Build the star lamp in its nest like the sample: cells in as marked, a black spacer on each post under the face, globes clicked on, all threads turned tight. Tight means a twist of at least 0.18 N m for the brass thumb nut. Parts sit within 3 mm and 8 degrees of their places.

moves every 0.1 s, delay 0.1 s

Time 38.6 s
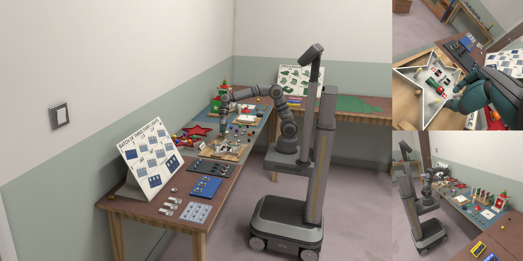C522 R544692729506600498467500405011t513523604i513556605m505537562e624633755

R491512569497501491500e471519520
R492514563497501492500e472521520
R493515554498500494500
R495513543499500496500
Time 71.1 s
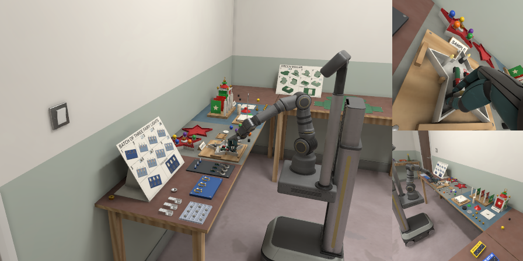C522 R555708696500600500436500577005t513527605i513552606m506538553e646629688

Rt500498500i500502500
Rt500495500i500504500m500500501
Ri500503500m500499504
Rm500500505
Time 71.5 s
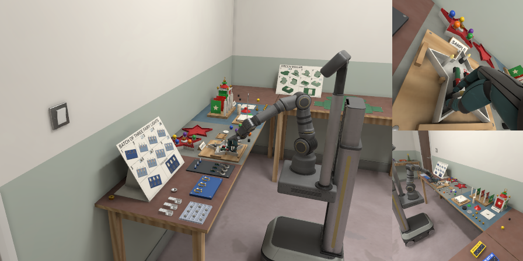C522 R555708696500600500436500577009t512525605i513555606m506538553e645629688

Rt500499500m500499504
Rm500498505
Ri500499500m499499505
Rm499499506
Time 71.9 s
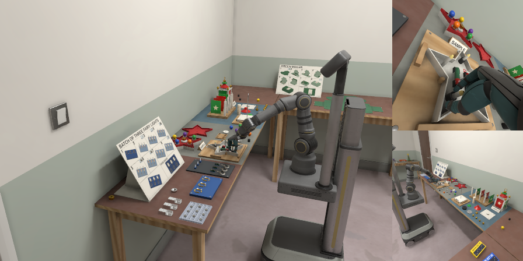C522 R555707697500600500436500577012t512522605i513557606m506535558e646629688

Rm499501505
Rm500502505
hold
R499493500t500497500i500503500m500502504
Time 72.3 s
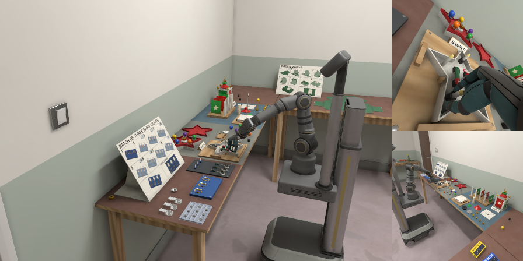C522 R556707697500600500436500577012t512522605i513557606m505536563e646629688

R499479500
R504465507500502500500
R512457519500505500500m500500499
R522464535500507500500
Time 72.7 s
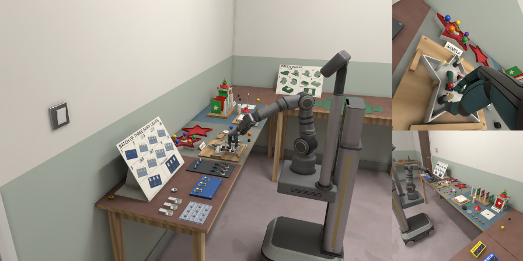C522 R556699698500600500437500578017t512519605i513559606m505537566e649628685

R531480548500510499500m500500498
R537496557500512499500m500500498
R539504561500513499500
R538508560501513500500
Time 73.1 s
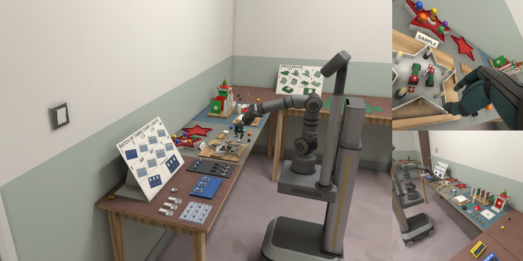C522 R568692716500600499448501585017t512519605i513560606m505537564e657628676

R537511558501512500500m500499499
R533513552501510500500
R529514545500507499500
R523513536500505499500
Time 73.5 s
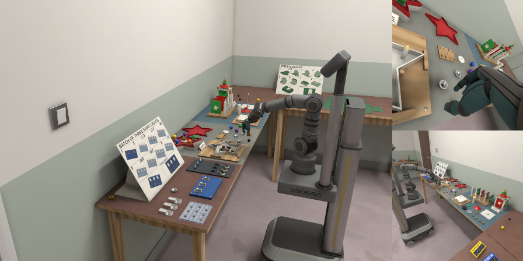C522 R581696737500600500461500592017t512519605i513560606m505537563e659628675

R518511528
R511507518
R505503509
hold
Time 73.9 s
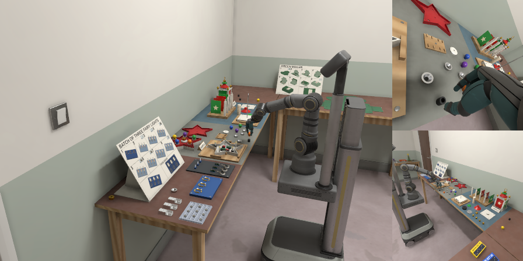C522 R587700747500600500464501593017t512519605i513560606m505537563e658628678

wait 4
R499500500
hold
R499500500
hold
hold
R500512501
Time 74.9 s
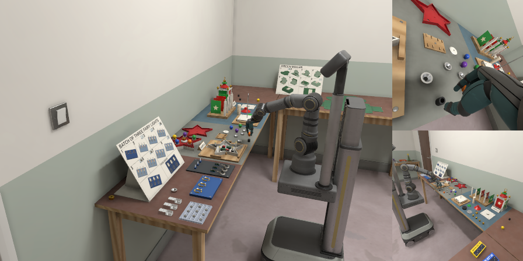C522 R587700747500600500464500593017t512519605i513560606m505537563e658628678

R500523502500500501500
R500530501
R500527500
R500518500
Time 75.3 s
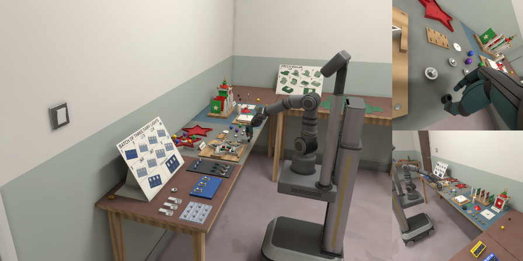C522 R587708747500600500464500593017t512519605i513560606m505537563e656627680

hold
hold
Rt501504500i500496500
Rt501507500i500493500
hold
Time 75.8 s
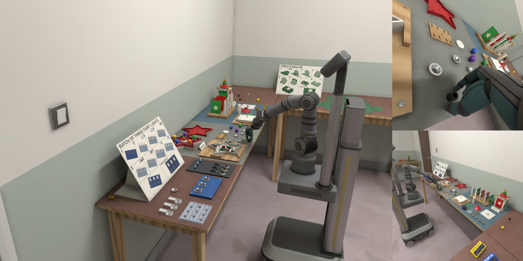C522 R587711747500600500464500593016t512519605i513559606m505536563e655627682

Rt500506500i500493500
Rt500505500i501493500
Rt500506500i501493500
Rt500505498i501494498
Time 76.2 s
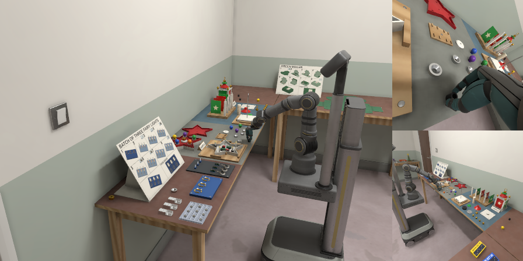C522 R587711747500600500464500593006t513526605i513552606m505536562e655627682

Rt501511496i502489495m500500498
Rt501515494i502485493m500500497
Ri502487495
Rm500500497
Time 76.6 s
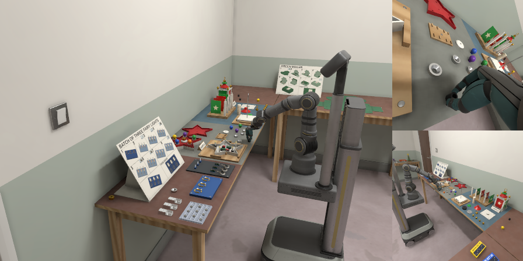C522 R587711747500600500464500593004t513527605i514550605m505537561e655627682

hold
Rt502514496m500500497
hold
hold
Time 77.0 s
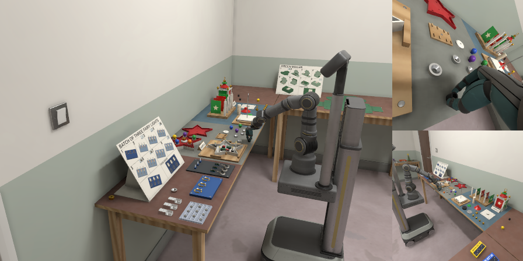C522 R587711747500600500464500593003t512527604i514550606m505537558e655627682

Rt503513496m500500497
R500500501
hold
Rm500501498
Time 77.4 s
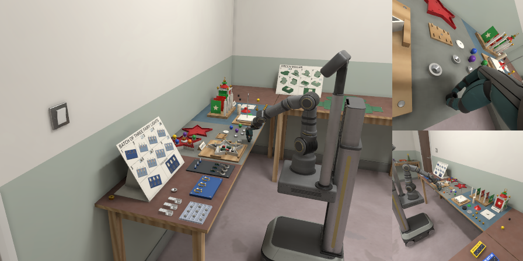C522 R587711747500600500464500593004t513527605i514550606m505537555e655627682

R500500501
hold
hold
R499486500
R496471498500502500500
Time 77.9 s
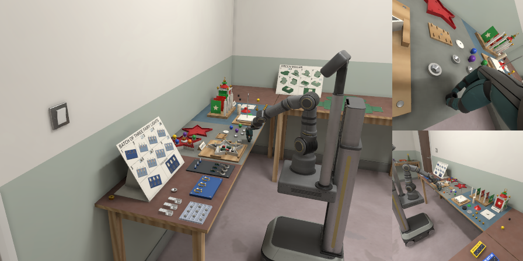C522 R587711747500600500464500593004t513527605i514550606m505538553e655627682

R484459492500504500500
R469458486500506500500
R454466478500507500500
R445476473500508500500
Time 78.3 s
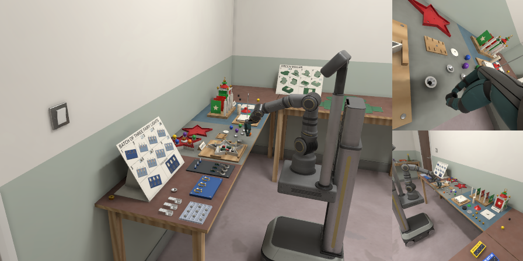C522 R582698744499600500468500595004t513527605i514550606m505538553e656627680

R441485472500509500500
R442491473500508500500
R448496476500507500500e460515539
R457501479500505500500e463517530
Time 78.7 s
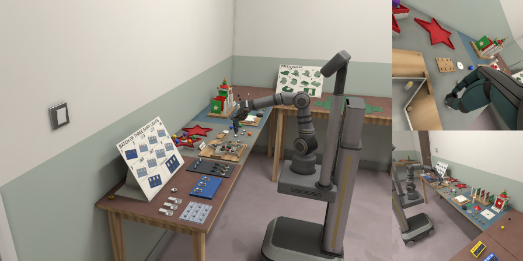C522 R561691734500600500479500598004t513527605i514550606m505538553e645629693

R470507485t503514495
R480511490
R490508496
hold
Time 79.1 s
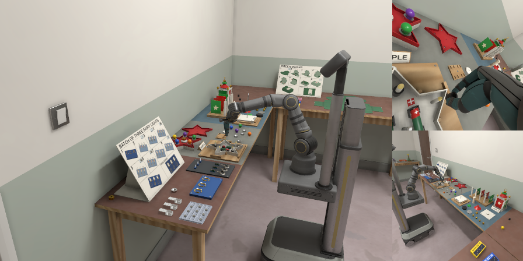C522 R548693727500600500483500599004t514527604i514550606m505538553e633635701

hold
hold
R501509501
R501518502
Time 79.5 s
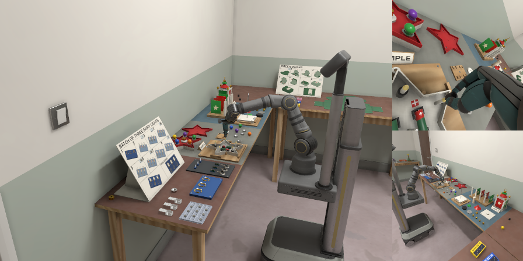C522 R547694727500600500483500599004t514527604i514550606m505538553e632635701

R500524502
R500525501
R500524500
R500522500t501510497i501490497
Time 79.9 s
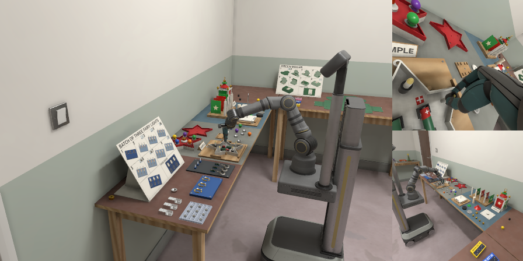C522 R547703727500600500483500599004t514527604i514550606m505538553e631636702

R500514500t500503499i500496499
Rt500499500i500501500
Rt500499500i500501500
Rt500498500i500502500
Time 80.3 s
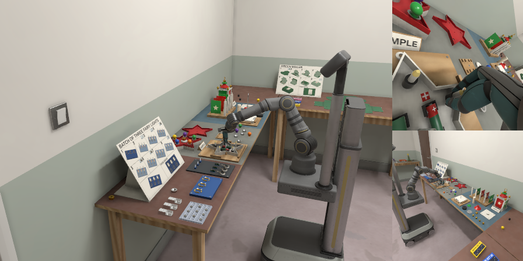C522 R547708727500600500483500599007t514526605i513552606m505538553e629637703

Rt500498500i500502500
Rt500496500i500505500m500500501
Ri500504499m500501503
R500500501t499498500m500499506
Ri499500500m500500505
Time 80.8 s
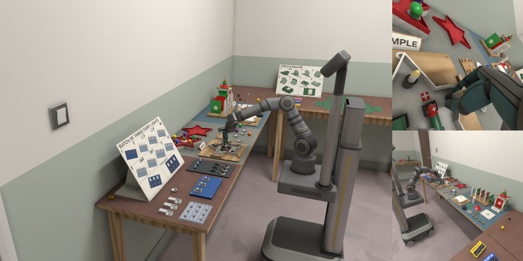C522 R547708727500600500483500599012t514523605i513556606m505538554e629637703

Ri499500500m500500505
Rm500500502
Rm500500502
hold
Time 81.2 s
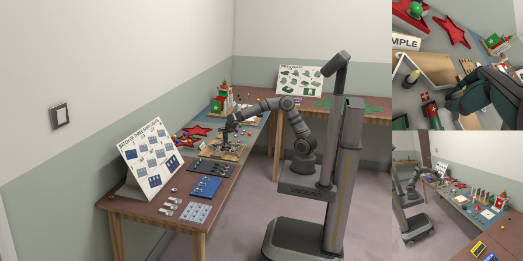C522 R547708727500600500483500599013t513522605i513557605m505537560e629637703

Rm500500501
Rm500500501
R500492501t499497500i500503500
R500479501m500500501
R502463504500502500500
R506451510500506500500m500499501
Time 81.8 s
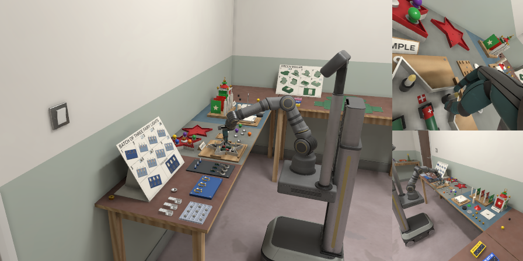C522 R547703727500600500483500599016t513520605i513559605m505537562e630637703

R512447523500510500500t500499500
R519451536500514500500e509498504
R524458546500515500500
R526464549500515500500
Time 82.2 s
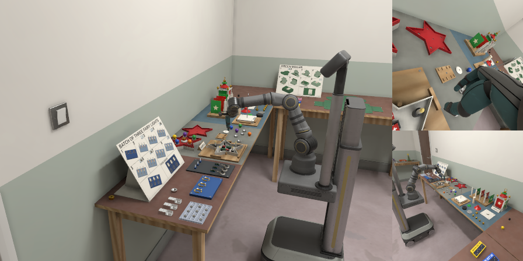C522 R552684737499600500497500600017t512519605i513560605m505536562e634635701

R524469546500512500500
R520474539500509500500
R517479532500506499500
R513484525
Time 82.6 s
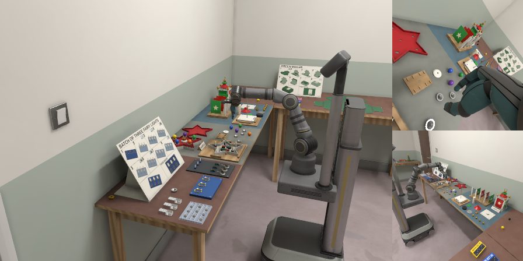C522 R561673753499600500512500599017t512519605i513560605m505536562e635635704

R509489517
R504495509
hold
hold
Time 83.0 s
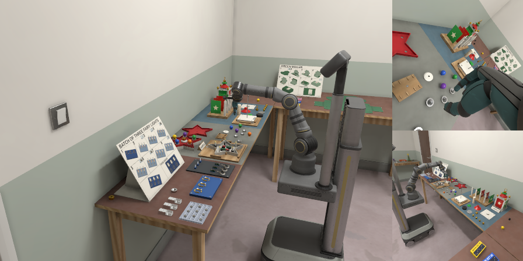C522 R564669759500600500513500599017t512519605i513560605m505536562e635635706

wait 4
R500500499
hold
hold
hold
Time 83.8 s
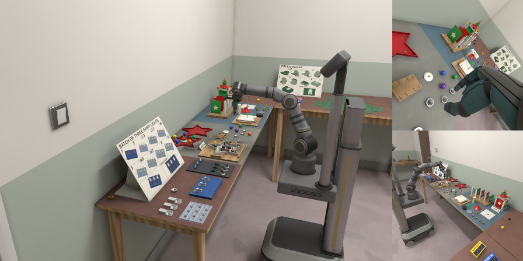C522 R564669759500600500513500599017t512519605i513560605m505536562e636635706

hold
B501497500
B502491500
B502484500
R500500502 B503478500
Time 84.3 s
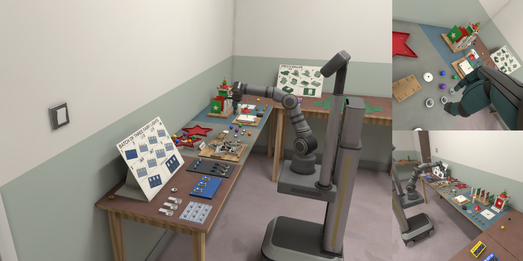C522 R564669760500600500513500599017t512519605i513560605m505536562e636635707

B505472500
B506466500
B507461500
B507456500
